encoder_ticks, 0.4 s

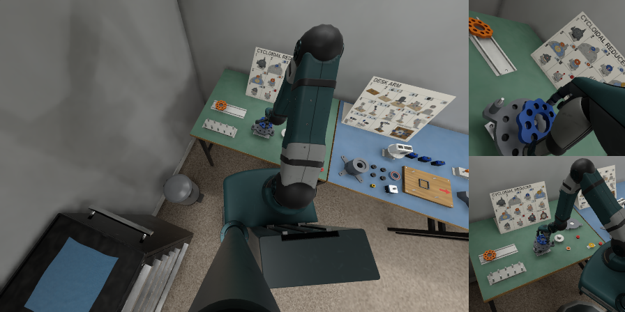R joints 9 49 126 -31 0, 518 -58 121, -1 0 -100, 99 -16 -1, 52, tips 15 2 125, 15 93 126, 7 45 63. Torso joints 801. Base. Camera -5 169 927, 36 -2 -93, -7 -100 0
2152,2604,3481,1690,2048,52,15,2,125,15,93,126,7,45,63,801,0,0,2048

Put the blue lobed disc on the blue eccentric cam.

2152,2615,3475,1685,2050,36,16,13,125,15,81,127,7,45,63,801,0,0,2048
